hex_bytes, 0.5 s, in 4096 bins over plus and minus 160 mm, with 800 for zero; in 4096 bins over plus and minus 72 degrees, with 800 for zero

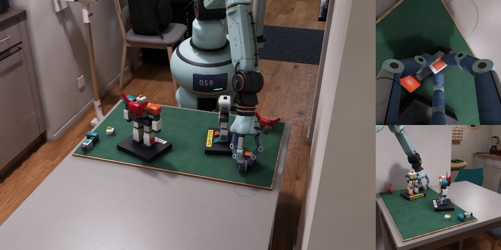R 176 809 1164, -3 94 -35, -99 -8 -12, 22, tips 0 -18 146, 17 9 145, -16 10 146. Base. Camera 1603, 0 50 86, 100 0 0

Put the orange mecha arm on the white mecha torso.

84080B7328187FF817F588008337E67DD7F57F08297D57E5800800800
